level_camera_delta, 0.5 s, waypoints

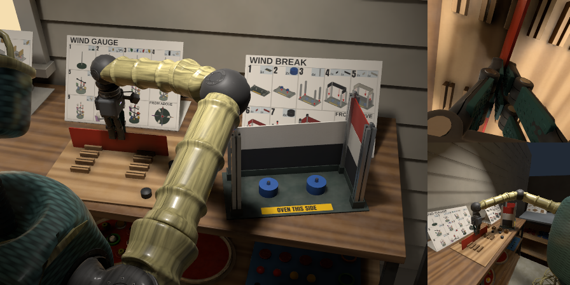R -339 957 1318, 0 100 0, -19 0 -98, 3. Base. Camera 1040, -2 61 80, 100 3 0

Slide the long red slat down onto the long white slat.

R522434494500499500497 B500500500
